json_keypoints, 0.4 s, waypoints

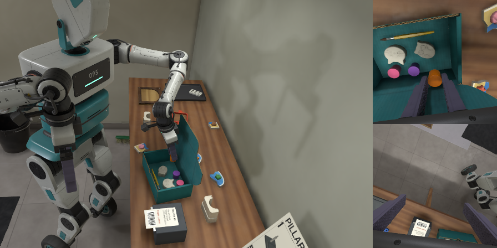R 383 -377 357, 0 0 -100, -77 64 0, 128. L 478 102 91, 18 21 -96, -74 68 1, 30. Base. Camera 850 -768 955, -29 76 -59, 89 44 13
{"right": {"points": [382.9, -377.1, 477.2, 440.1, -424.6, 357.4, 326.4, -329.9, 357.0]}, "left": {"points": [456.5, 77.1, 206.2, 459.7, 118.9, 91.0, 496.9, 84.9, 90.7]}, "base": [0.0, 0.0, 0.000]}

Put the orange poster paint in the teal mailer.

{"right": {"points": [383.0, -377.1, 477.1, 440.2, -424.6, 357.3, 326.4, -329.9, 356.9]}, "left": {"points": [455.6, 77.6, 157.0, 460.5, 118.0, 41.7, 494.8, 86.5, 41.5]}}
